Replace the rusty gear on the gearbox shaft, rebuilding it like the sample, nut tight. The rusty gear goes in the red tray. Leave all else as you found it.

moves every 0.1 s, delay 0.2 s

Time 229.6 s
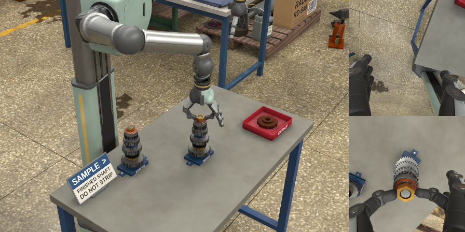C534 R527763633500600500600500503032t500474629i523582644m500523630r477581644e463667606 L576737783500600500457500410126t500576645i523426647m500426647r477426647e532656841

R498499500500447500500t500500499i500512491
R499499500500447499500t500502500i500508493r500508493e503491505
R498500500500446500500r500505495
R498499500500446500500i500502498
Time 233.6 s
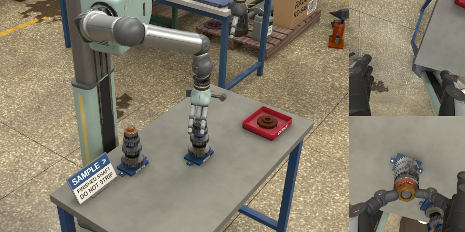C534 R526763633500600500460500409023t500478628i523592637m500519629r477592638e463662607 L576737783500600500457500410126t500576645i523426647m500426647r477426647e532656841

R499499500500553500500i500493504r500493504
R499499500500554500500i500493504m500477487r500493504e501506499
R499499500500555500500i500493503r500493503
R499499500500555500500e502498502
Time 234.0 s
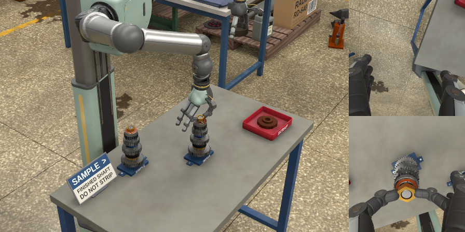C534 R526763633500600500406500466023t500479629i523584642m500519630r477583643e463666606 L576737783500600500457500410126t500576645i523426647m500426647r477426647e532656841

R499499500500555500500i500496502r500497501
R499499500500553500500
R499499500500553500500e502501501
R499499500500553500500e503495503
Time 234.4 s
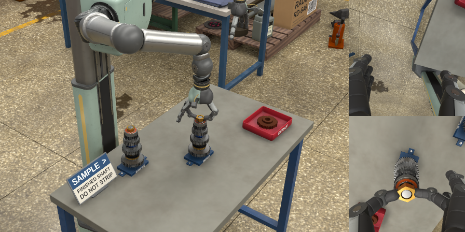C534 R526763633500600500407500537023t500479629i523579645m500519630r477578645e463666606 L576737783500600500457500410126t500576645i523426647m500426647r477426647e532656841

R500499500499555500500
R500499500500554500500e502500501
R500499500500554500500e502497502
R500499500500553500500
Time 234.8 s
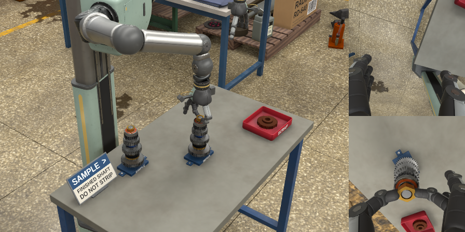C534 R526763633500600500472500596023t500479629i523578645m500519630r477578645e463667606 L576737783500600500457500410126t500576645i523426647m500426647r477426647e532656841

R500499500500553500500e502504500
R500499500499554500500e504497503
R500499500499555501500
R500499499500554500500e502501501
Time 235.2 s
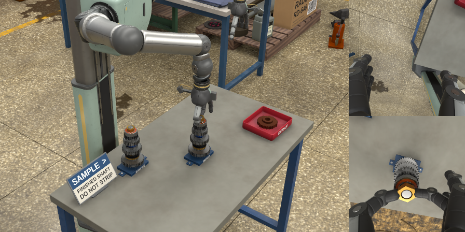C534 R526763633500600500550500586023t500479629i523578645m500519630r477578645e463666606 L576737783500600500457500410126t500576645i523426647m500426647r477426647e532656841

R500499499500555500500e502496502
R500499499500553500500
R500499499500554500500e502505500
R500499499500551501500e504498503
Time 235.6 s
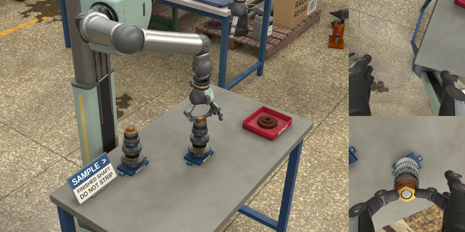C534 R526763633500600500594500533022t500479629i523578645m500519630r477578645e463666606 L576737783500600500457500410126t500576645i523426647m500426647r477426647e532656841

R500499499500531501500
R500499499500512500500
hold
hold
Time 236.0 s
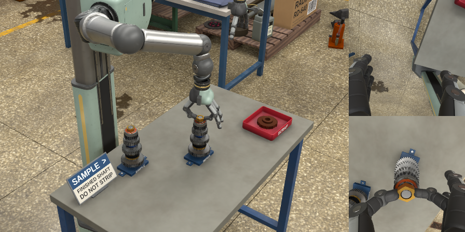C534 R527764633500600500597500476022t500478629i523578645m500518630r477578645e463666606 L576737783500600500457500410126t500576645i523426647m500426647r477426647e532656841

R499500500500500500500
hold
hold
hold
R499499500500500500500
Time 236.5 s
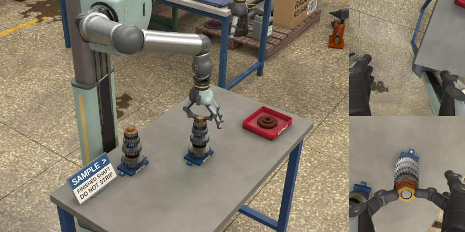C534 R527764633500600500597500474022t500478629i523578645m500519630r477578645e463667606 L576737783500600500457500410126t500576645i523426647m500426647r477426647e532656841

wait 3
Rm500478488
R499499500500499500500t500507497m500489495
R500499499500498501500t500499500m500499500
Rm500501500
R499499499500499500500
R499500500500499500500t500500499m500501500
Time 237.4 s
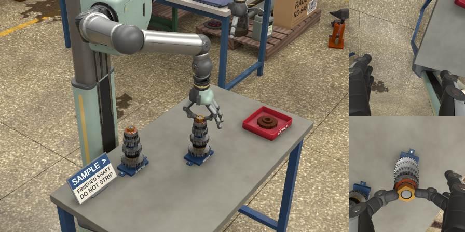C534 R527763633500600500597500476024t500477629i523578645m500519630r477578645e463666606 L576737783500600500457500410126t500576645i523426647m500426647r477426647e532656841

R499500500500495500500t500499499m500501500
R499500500500478500500t500495500i500503499m500506500r500503499
R498499500500460500500t500492501i500514492m500508500r500512494
R498499500501451500500t500492501i500517490r500514492e502491504
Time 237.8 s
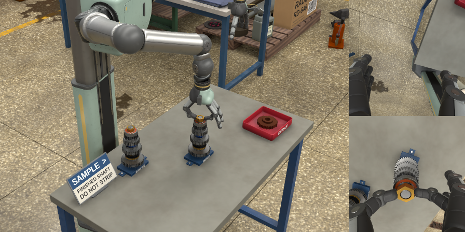C534 R527764633500600500599500484028t500475629i523578645m500520630r477578645e463666606 L576737783500600500457500410126t500576645i523426647m500426647r477426647e532656841

R498499500501448500500t500497500i500517489r500514492
R499499500500446500500t500500499i500513491r500513491
R498499501500446499500i500508493r500510492e504492505
R498499501500446499500i500505496r500506495
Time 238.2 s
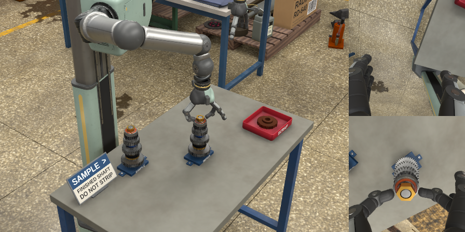C534 R527763633500600500589500545041t500468629i523593637m500527630r477591638e463663607 L576737783500600500457500410126t500576645i523426647m500426647r477426647e532656841

R498500500500446500500t500501500i500503497e503499502
R498500500500447500500i500503497
R498499499501446500500i500503497r500503497
R498499499500446500500i500504496e501501500
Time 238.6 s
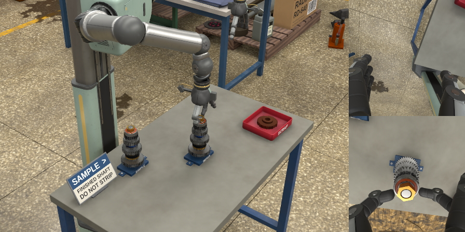C534 R527764633500600500519500598040t500470628i523600632m500528630r477601631e464661608 L576737783500600500457500410126t500576645i523426647m500426647r477426647e532656841

R498500500500447499500i500503498
R498500500500447500500r500503497
R499499500500447500500i500503497e502503500
R499499500500446500500i500502498
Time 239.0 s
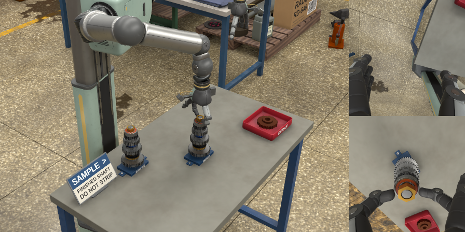C534 R526764633500600500442500581040t500470628i523601631m500528630r477600632e464659609 L576737783500600500457500410126t500576645i523426647m500426647r477426647e532656841

R498500499501446500500e501502500
R499499499501446499500
R498499499500446499500
R499499500500447499500e501504499
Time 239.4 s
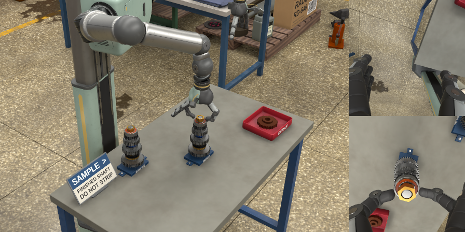C534 R526763633499600500403499525040t500470628i523603629m500528630r477600631e464660608 L576737783500600500457500410126t500576645i523426647m500426647r477426647e532656841

R499499500500446500500
R499500499500447500500
R499499500500447499500e501501500
R499500500500447499500
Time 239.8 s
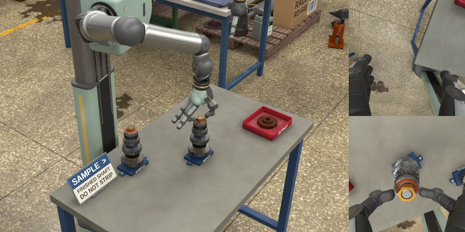C534 R526764633500600500415500447040t500470628i523603629m500528630r477601631e464660608 L576737783500600500457500410126t500576645i523426647m500426647r477426647e532656841

R499499499500446500500
R499499500500447500500
R499499501501450500500
R499499500501468500500
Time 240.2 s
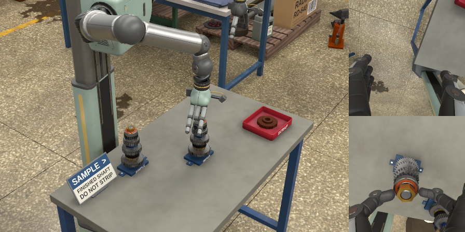C534 R526763632500600500480500402040t500470628i523603629m500528630r477601631e464659609 L576737783500600500457500410126t500576645i523426647m500426647r477426647e532656841

hold
R498500499
hold
hold
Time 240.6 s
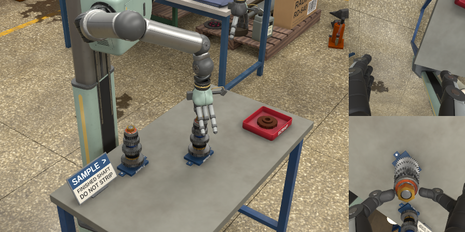C534 R527763633500600500527501404040t500470628i523603629m500528630r477601631e464657610 L576737783500600500457500410126t500576645i523426647m500426647r477426647e532656841

hold
Rt500504500m500497500r500502498
Rt500507500m500493500
Rt500510500m500490500
R499499500500501500500t500503500m500498500
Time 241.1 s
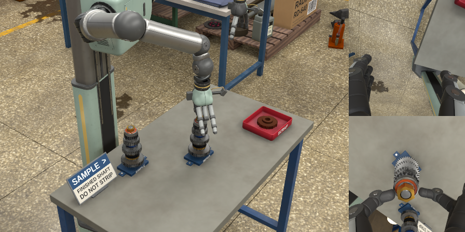C534 R527763632500600500527501404038t500471629i523603629m500527630r477600631e464657610 L576737783500600500457500410126t500576645i523426647m500426647r477426647e532656841

Rt500502499i500498502m500495498r500501499
R499499499499505500500t500507496i500494505m500488493r500499501
R498500499499522500500t500513493m500479488r500496503
R498500500500541500500t500513493i500494505r500494505
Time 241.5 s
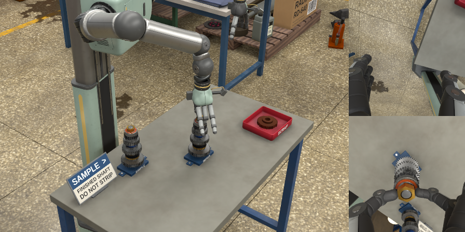C534 R527763633500600500525500403026t500476629i523602630m500520630r477599632e464657610 L576737783500600500457500410126t500576645i523426647m500426647r477426647e532656841

R498499500500550500500t500516493i500494505m500479489r500493505
R499499500500553500500i500494505r500493505
R499499500500554500500i500493505m500478488e500508497
R499500500500555500500t500515492r500494503
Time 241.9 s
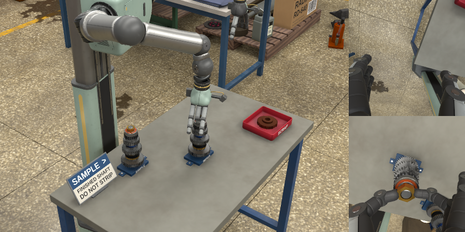C534 R526764633499600500466500406023t500478628i523595636m500519629r477593637e464660608 L576737783500600500457500410126t500576645i523426647m500426647r477426647e532656841

R499500500500554500500
R499500500500554500500i500497502m500477487r500495503
R499500500500553500500i500496502r500494503e500507498
R499500500500554500500
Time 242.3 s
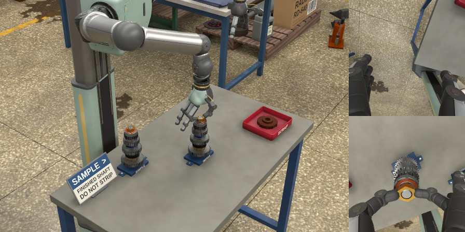C534 R526763633500600500408500461023t500479629i523589640m500519629r477586641e463664606 L576737783500600500457500410126t500576645i523426647m500426647r477426647e532656841

R499500500499555500500e503503501
R499500500499554500500i500497502r500496502e503498502
R499500500500555500500i500496502
R500500500500554500500e502501501
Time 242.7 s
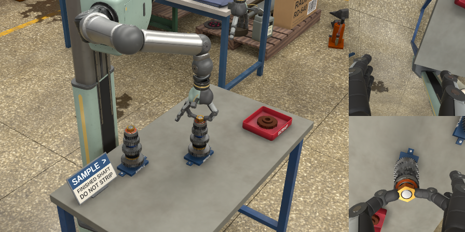C534 R526764633500600500408500540023t500479629i523585642m500519629r477581644e463667606 L576737783500600500457500410126t500576645i523426647m500426647r477426647e532656841

R500500500500553500500e503497503
R500500500500554500500
R500500500500555500500i500498501e502504500
R500500500499554500500e503497502
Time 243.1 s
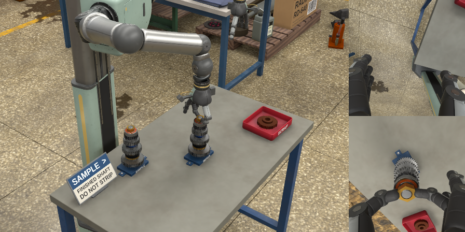C534 R526764633500600500465500594023t500479629i523581644m500519629r477578645e463666606 L576737783500600500457500410126t500576645i523426647m500426647r477426647e532656841

R500500500499553500500
R500500500500554500500e503503501
R500500499500554500500e502497502
R500500499500555500500
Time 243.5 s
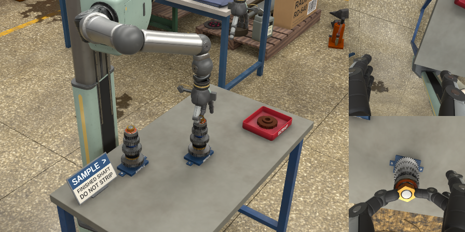C534 R526764633500600500544500590023t500479629i523579645m500519629r477578645e463667606 L576737783500600500457500410126t500576645i523426647m500426647r477426647e532656841

R500500499500555500500e502504500
R500500499500555501500e503498502
R500500499500553501500e504497503
R500500499500551500500
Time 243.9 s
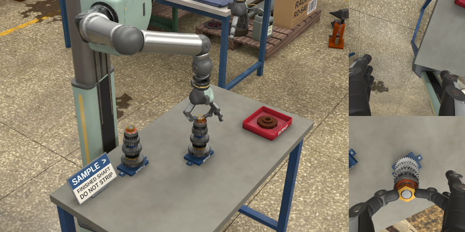C534 R526764633500600500596500530023t500479629i523579645m500519629r477578645e463667605 L576737783500600500457500410126t500576645i523426647m500426647r477426647e532656841

R500500499500532500500
hold
hold
hold
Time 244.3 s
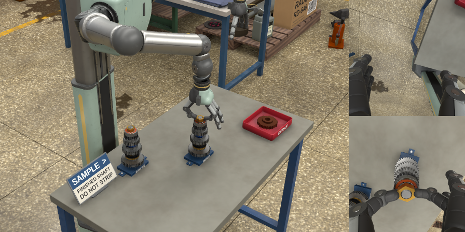C534 R527764633500600500596500472023t500478629i523579645m500519629r477578645e463668605 L576737783500600500457500410126t500576645i523426647m500426647r477426647e532656841

R499500500500500500500
hold
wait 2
Rt500509495m500485493
R500499499500498500500t500502499m500497499
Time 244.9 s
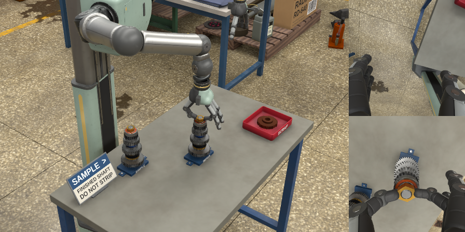C534 R527764633500600500596500471023t500478629i523579645m500519629r477578645e463668605 L576737783500600500457500410126t500576645i523426647m500426647r477426647e532656841

Rt500499500m500500501
Rm500501500
R499500499500499501500t500500499m500501500
R499500499500495501500t500500499m500501500
R499500500500477500500t500497500m500504500
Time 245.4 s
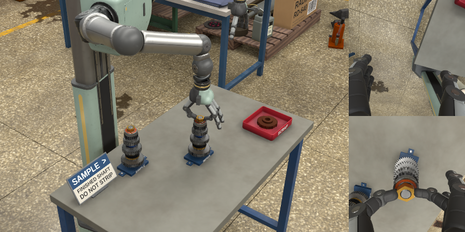C534 R527764633500600500596500472026t500476629i523579645m500520630r477578645e463668605 L576737783500600500457500410126t500576645i523426647m500426647r477426647e532656841

R499499500500459499500t500493500i500511494m500508500r500511494
R498499500500449500500t500493500i500516490r500514492e503492504
R498499500501446500500t500494500i500517489r500514492
R498499501501447500500t500498500i500512492r500513491e502490504
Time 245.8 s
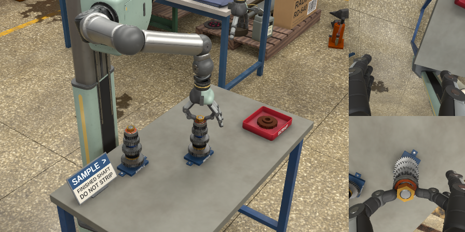C534 R527764633500600500600500504032t500473629i523581644m500523630r477580645e463667606 L576737783500600500457500410126t500576645i523426647m500426647r477426647e532656841

R498500501500446500500t500501500i500509493r500512491
R498500500500447500500i500506495
R499499500500446499500r500506495e503491505
R499499500500446499500e502495503
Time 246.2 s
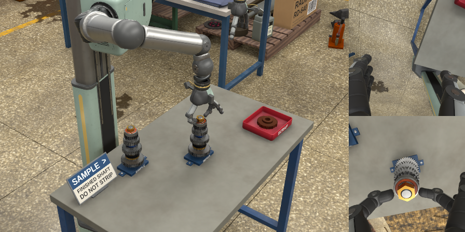C534 R527764633500600500558500581041t500469628i523599632m500528630r477599633e464662608 L576737783500600500457500410126t500576645i523426647m500426647r477426647e532656841

R498499500500447500500
R497500500500447500500i500501499
R498499500501447500500e501504499
R498500500501446500500
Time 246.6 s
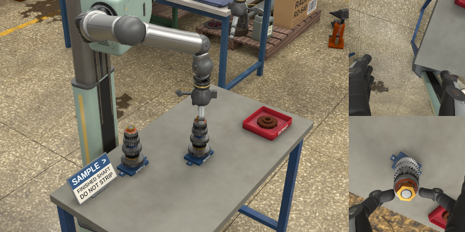C534 R527764633500600500491500600040t500470629i523602630m500528630r477602629e464660608 L576737783500600500457500410126t500576645i523426647m500426647r477426647e532656841

R498500499500447499500
R499499499500446499500e501501500
R499499500500446500500
R498500500500447500500
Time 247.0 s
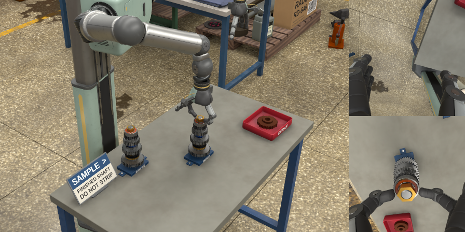C534 R526764633500600500423500563040t500470629i523603629m500528630r477602629e464660608 L576737783500600500457500410126t500576645i523426647m500426647r477426647e532656841

R499499499500446499500e501503500
R499499499500445499500
R499499499500446500500e502503500
R499499500500447500500
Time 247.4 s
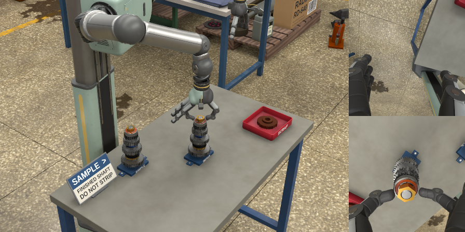C534 R526764633500600500403500477040t500470629i523603629m500528630r477602629e463660608 L576737783500600500457500410126t500576645i523426647m500426647r477426647e532656841

R498500500501446500500
R499499500501447499500e501504499
R499499500500447499500
R499500499500446499500
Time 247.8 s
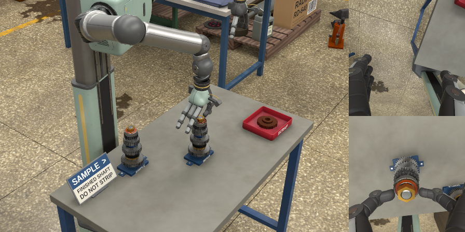C534 R526764632500600500449500414040t500470629i523603629m500528630r477602629e463660608 L576737783500600500457500410126t500576645i523426647m500426647r477426647e532656841

R499499500500449500500
R499499500500468500500
R499499500500489500500
hold
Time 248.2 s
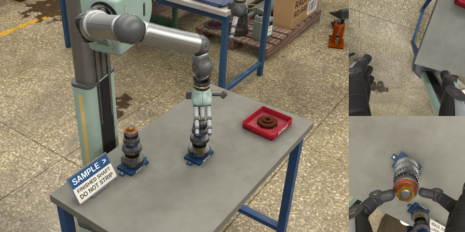C534 R527764632500600500521500402040t500470629i523603629m500528630r477602629e464658609 L576737783500600500457500410126t500576645i523426647m500426647r477426647e532656841

hold
Rt500502500m500499500
R499499500500501500500t500506500m500495500
Rt500509500m500492500
R499500500500501500500t500511500m500489500
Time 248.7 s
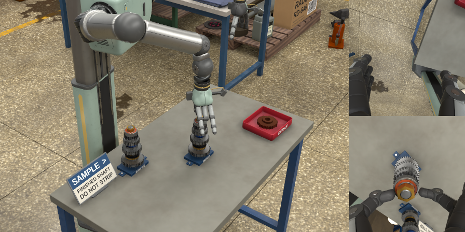C534 R527764632500600500525500403040t500470629i523603629m500528630r477602629e464658609 L576737783500600500457500410126t500576645i523426647m500426647r477426647e532656841

Rt500501499i500499501m500497499r500499501
R499499499500505499500t500505497i500495504m500490495r500496504
R498499499500522499500t500512493i500494505m500480487r500494505
R498500499500540500500t500517490i500494505m500474482r500494505
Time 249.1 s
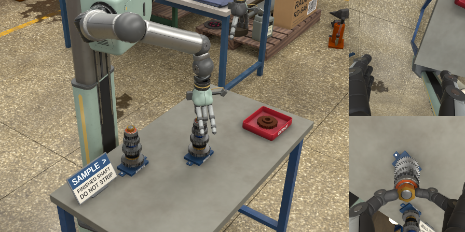C534 R527764633499600500524500403025t500477629i523603629m500520630r477602629e464658609 L576737783500600500457500410126t500576645i523426647m500426647r477426647e532656841

R498499500500549501500i500494505m500476484r500494505
R498499500500552500500t500520489i500494505m500472482r500494505
R499499500500552500500i500493505r500493505
R499499500500552500500i500493504e501506499
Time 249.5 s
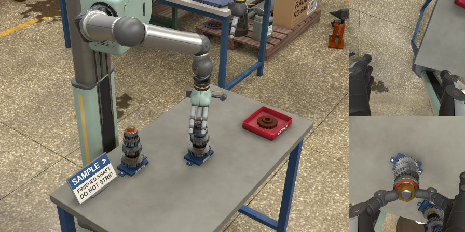C534 R526764633500600500473500404023t500478628i523596635m500519629r477596635e463661608 L576737783500600500457500410126t500576645i523426647m500426647r477426647e532656841

R499500500500553500500i500495503
R499500500500553500500i500494503r500496502
R499500500500553500500t500518489i500493504m500472482r500496502
R499500500500554500500t500518490m500473483r500495503e503503501
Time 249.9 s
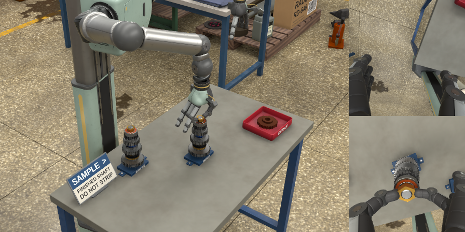C534 R526764633500600500409500459023t500479629i523588640m500519630r477589640e463666606 L576737783500600500457500410126t500576645i523426647m500426647r477426647e532656841

R499500500500553500500t500517490i500494503r500495503e502496502
R499500500500553500500r500495502
R499500500500553500500r500497501e502504500
R499500500500552500500i500498501r500498501e502497502
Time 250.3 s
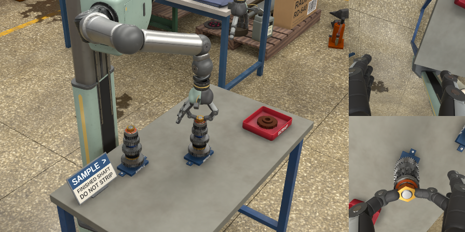C534 R526764633500600500404500528023t500479628i523581644m500519630r477584642e463666606 L576737783500600500457500410126t500576645i523426647m500426647r477426647e532656841

R500500500500553500500m500474484r500497501
R500500500500553500500e503503501
R500500500500553500500e503499502
R500500500500553500500
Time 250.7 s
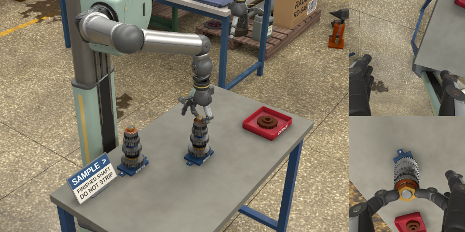C534 R526764633500600500461500592023t500479628i523578645m500519630r477579644e463667605 L576737783500600500457500410126t500576645i523426647m500426647r477426647e532656841

R500500500500552500500e503504501
R500500500500552501500e504497503
R500500500500552501500
R500500499499552500500e502504500
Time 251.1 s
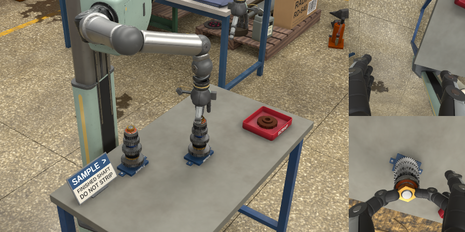C534 R526764633500600500530500596023t500479628i523578645m500519630r477578645e462667605 L576737783500600500457500410126t500576645i523426647m500426647r477426647e532656841

R500500499499553500500e503499502
R500500499500552500500e504498503
R500500499500552500500
R500500499500552500500e502504500
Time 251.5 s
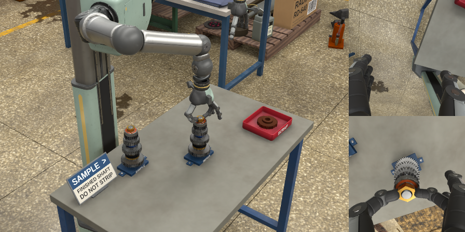C534 R526764633500600500589500546023t500479629i523578645m500519630r477578645e463667606 L576737783500600500457500410126t500576645i523426647m500426647r477426647e532656841

R500500499500553501500e504497503
R500500499500549501500
R500500499500530500500
R500500499500511500500
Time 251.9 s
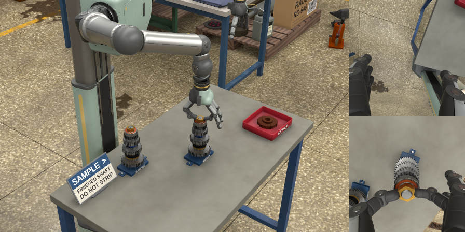C534 R526764633500600500595500469023t500479629i523578645m500519630r477578645e463667606 L576737783500600500457500410126t500576645i523426647m500426647r477426647e532656841

hold
hold
R499500500500500500500
hold
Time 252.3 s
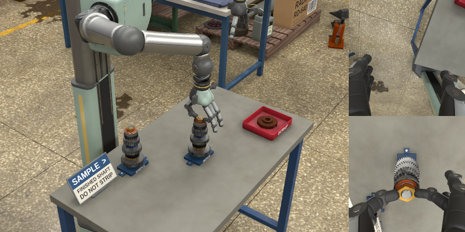C534 R526764633500600499583500445023t500479629i523578645m500519630r477578645e463668606 L576737783500600500457500410126t500576645i523426647m500426647r477426647e532656841

hold
hold
R499499500500500500500
hold
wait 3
